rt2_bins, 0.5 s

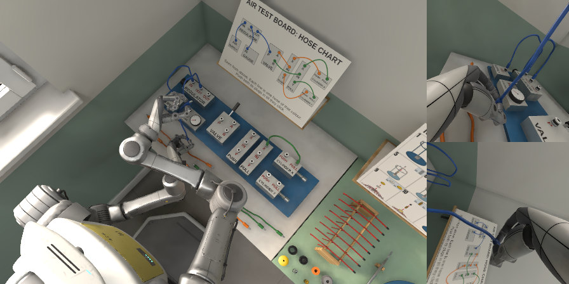R 572 157 1147, 81 -55 -21, 59 77 26, 0, tips 18 41 122, 19 64 124, 7 48 67, -11 47 60. L 538 199 785, 87 -6 -49, -6 -100 1, 0, tips 18 -40 122, 19 -62 123, 7 -48 70, -11 -45 62. Base. Camera 329 -218 2036, 20 24 -95, 61 -79 -7

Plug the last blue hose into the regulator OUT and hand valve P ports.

0 129 123 129 136 135 128 255 128 128 128 128 128 128 128 128 128 128 128 128 128 131 135 129 127 126 254 128 127 128 128 128 128 128 127 127 128 127 127 128 128 128
